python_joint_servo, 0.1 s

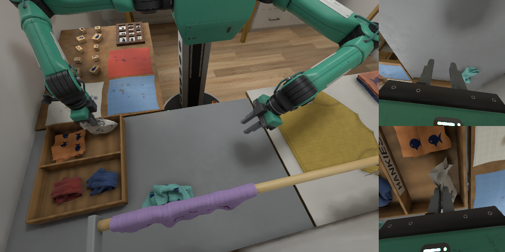R joints 107 101 -122 118 -101 78 -71, 364 -550 111, 0 0 -100, -100 0 0, 5. L joints 79 34 -88 103 -85 63 -33, 544 21 163, -7 -47 -88, 99 -14 -1, 33. Torso joints 651. Base. Camera 826 -283 719, -50 15 -85, 24 97 3
right.servo_j([1.873, 1.769, -2.138, 2.062, -1.757, 1.365, -1.236])
right.gripper.move(0.005)
left.servo_j([1.376, 0.598, -1.539, 1.801, -1.479, 1.103, -0.569])
left.gripper.move(0.033)
torso.move(0.651)
base.move(0.000, 0.000, 0.000)

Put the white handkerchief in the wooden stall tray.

right.servo_j([1.821, 1.725, -2.156, 2.028, -1.764, 1.287, -1.223])
right.gripper.move(0.004)
left.servo_j([1.373, 0.598, -1.540, 1.800, -1.481, 1.101, -0.571])
torso.move(0.652)
